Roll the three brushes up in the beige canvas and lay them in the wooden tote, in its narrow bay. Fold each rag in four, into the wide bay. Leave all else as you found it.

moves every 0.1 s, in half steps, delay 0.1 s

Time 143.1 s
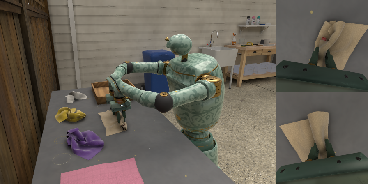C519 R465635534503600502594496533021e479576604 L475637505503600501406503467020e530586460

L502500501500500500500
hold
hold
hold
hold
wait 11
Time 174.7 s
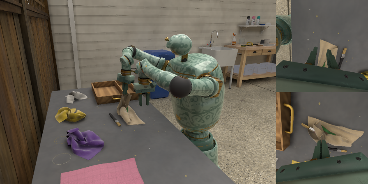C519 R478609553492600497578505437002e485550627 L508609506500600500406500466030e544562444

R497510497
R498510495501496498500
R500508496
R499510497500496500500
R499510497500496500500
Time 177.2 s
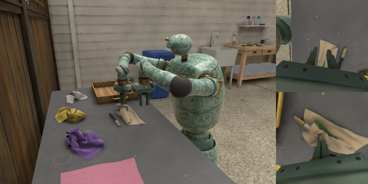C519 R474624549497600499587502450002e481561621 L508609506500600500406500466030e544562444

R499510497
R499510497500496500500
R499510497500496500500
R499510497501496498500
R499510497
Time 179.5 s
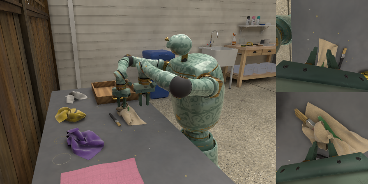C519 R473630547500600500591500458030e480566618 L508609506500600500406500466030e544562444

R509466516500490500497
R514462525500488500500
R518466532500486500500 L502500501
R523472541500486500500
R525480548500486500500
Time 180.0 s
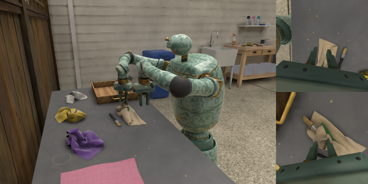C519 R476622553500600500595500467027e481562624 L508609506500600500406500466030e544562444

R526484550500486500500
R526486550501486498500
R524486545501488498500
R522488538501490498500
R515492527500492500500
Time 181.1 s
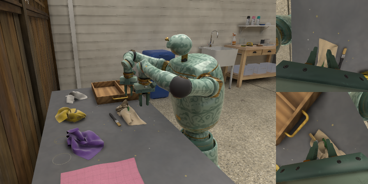C519 R483617569500600499598500481027e486560642 L508610506500600500406500466030e544562444

R502502501500506500500 L502502501500492500500
R500506500500512500500 L502508501500482500500
R500506500500516500500 L499512502500474500500
R500508500500522500500 L499514502500468500500
R499510502500524500497 L501516503500464500497
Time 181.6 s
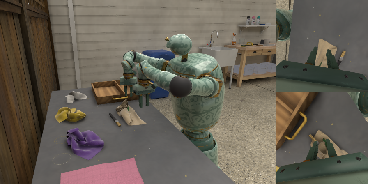C519 R483619569500600500595500470027e486560642 L508612506500600500414501450030e544561444

R499510502501526498500 L503516503500462500500
R501510503501526498500 L503518503500460500500
R502510501500526500500 L501518503500462500500
R502510501500526500500 L501518503500462500500
R499510502500526500500 L501516503500462500500
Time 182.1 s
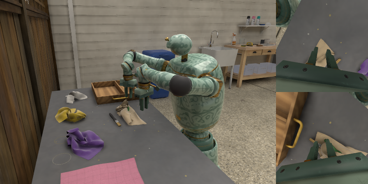C519 R483622569501600500587499450024e486560642 L508617507501600500433500425027e544560445

R499510502500526500500 L501516503500460500500
R499510502502526501500 L501516503500460500500
R500510500500526500500 L501516503500462500497
R500510500500526500500 L501518503500462500497
R501510503500526500500 L501518503500462500500
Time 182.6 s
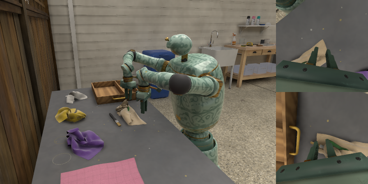C519 R483624570501600500572499431024e486560641 L508621507501600500464500407024e544559446

R501510503500526500500 L501516503500462500500
R499510502500526500500 L503516503502462501500e497506501
R499510502500526500500 L501518503501462503500
R500510500500524500500 L501518503500462500500
R502510501500524500500 L501516503500462500500
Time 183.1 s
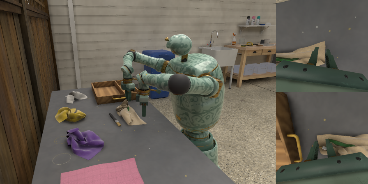C519 R482627570501600500554500416024e486560641 L508626508500600500498500400024e543559446

R499512502500526500497 L501516503500462500500
R499512502500524500500 L501520503500466500500
R500516500500520500500 L501522503500470500500
R502522501500514500500 L502524501500478500500
R502526501500508500500 L502526501500488500500
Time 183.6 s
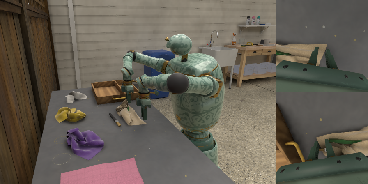C519 R482631570501600500535500406021e486560641 L508632509501600500529500404024e542559448

R502526501 L502528501
R499524502 L499526502
R502518501 L500516500
R502510501 L502510501
R502504501
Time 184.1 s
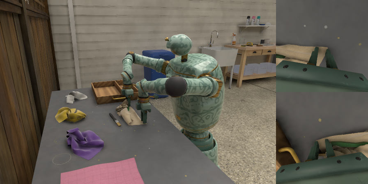C519 R482638570501600500533500406021e485563640 L508638509501600500532500405024e540562448

hold
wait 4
L501500498
hold
hold
hold
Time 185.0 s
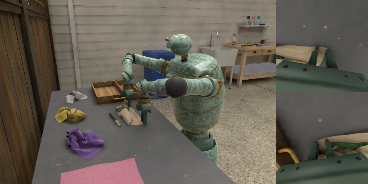C519 R482638570501600500533500406021e485564640 L508638509501600500532500405024e540563448

R500500500
R500502500 L502502501
R502504501 L502504501
R502504501 L500506500
R502504501 L500504500499500502497
R502506501
hold
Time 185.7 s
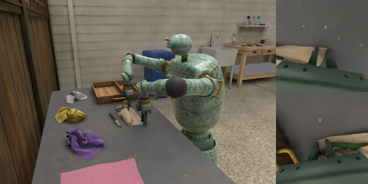C519 R482639570501600500533500406021e485564640 L508639509500600500532500405021e540563448

hold
R503504499500500500495 L500504500501500498496
L501504503
R501504496501500498493 L501504503500500500495
R501504496501500498496 L500504504
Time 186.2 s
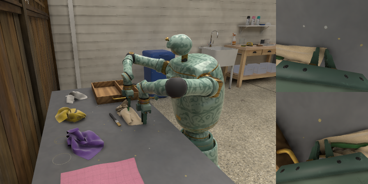C519 R482639570500600500533500406017e485564640 L508639509501600500532500405017e540563448

R502504494500500500494 L499504504500500500495
R504504495 L498504506
R505504493498500499497 L500504506500500500497
R505504493 L499504508
R502504494500500500497
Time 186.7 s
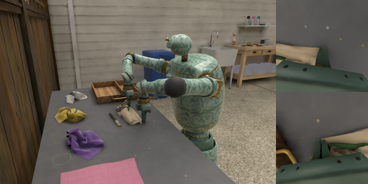C519 R483639569500600500533500406002e484564638 L507639510500600500532500405000e539563449

hold
hold
R503504499501500498504
hold
hold
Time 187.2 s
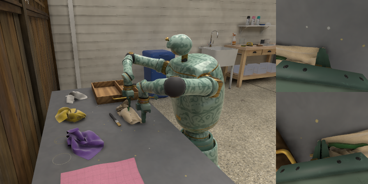C519 R483639568500600500533500406002e484564638 L507639511500600500532500405000e539563449

R500504500
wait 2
L500496500
L499490502500500500518
L499482508
L498478512500500500517
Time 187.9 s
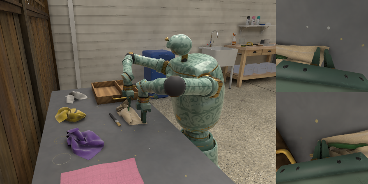C519 R483639568501600501533500406002e484564637 L507638511500600500532500405018e539563449

L498480512
L496484509
hold
hold
hold
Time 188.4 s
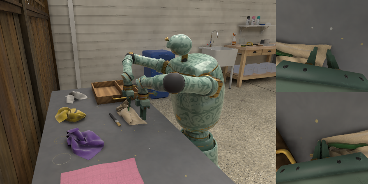C519 R483639568501600501533500406002e484564637 L506634513500600500532500405030e538560451

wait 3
L500500500
hold
hold
L500504500
L501510498
L503514499
L503516497500498500500
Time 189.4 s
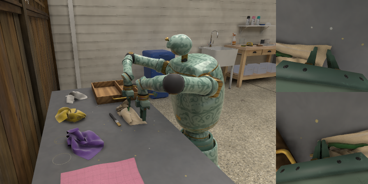C519 R483639568501600501533500406002e484564637 L506636513500600500532500405030e538560451

L503516499
L501512498
hold
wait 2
L502500501
L502502501
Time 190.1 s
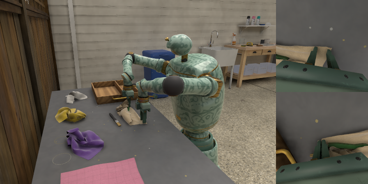C519 R483639568501600501533500406002e484564637 L507638512500600500533500406030e538562451

L500504500
L500504500
L500504500
L500504500
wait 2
L500504500500500500494
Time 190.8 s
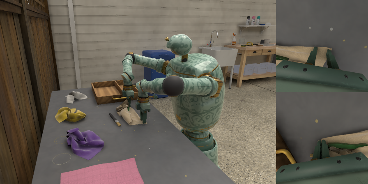C519 R483639568501600501533500406002e484564637 L507639512500600500533500406030e538563451

hold
L499504502500500500497
hold
L500504504500500500495
L500504504
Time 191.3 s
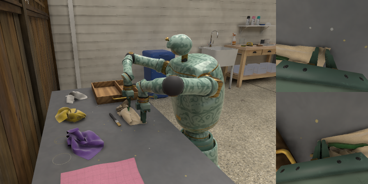C519 R483639568501600501533500406002e484564637 L507639513500600500533500406016e537563451

L500504504500500500497
L499504504
L499504504501500498495
L498504506
L499504508500500500497
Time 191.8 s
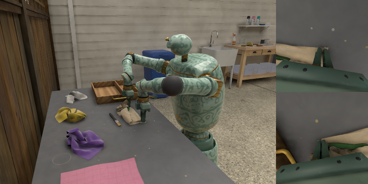C519 R483639568501600501533500406002e484564637 L506639514500600500533500406007e537563452

L499504508
L500504506500500500497
L499504504
L499504504
L499504502500500500504
